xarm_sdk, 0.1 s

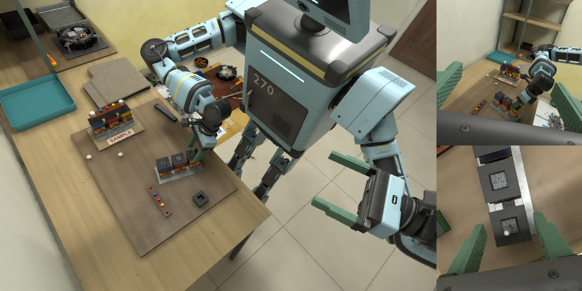R 356 -89 930, 36 -11 -93, -31 -95 -1, 58. L 343 313 1306, 33 -94 -7, -94 -33 -1, 110. Base. Camera 683 326 1709, -44 -40 -81, -76 64 10
right.set_servo_cartesian([356.3, -88.5, 929.6, -179.5, -21.9, -18.4])
right.set_gripper_position(451)
left.set_servo_cartesian([342.7, 312.5, 1305.6, -170.1, -86.0, -80.5])
left.set_gripper_position(850)
base.move(0.0, 0.0, 0.0)

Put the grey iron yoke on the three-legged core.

right.set_servo_cartesian([354.3, -92.6, 973.6, -179.5, -21.4, -24.9])
right.set_gripper_position(428)
left.set_servo_cartesian([342.7, 312.6, 1305.5, -170.3, -86.0, -80.3])
base.move(-0.2, -0.2, 0.0)
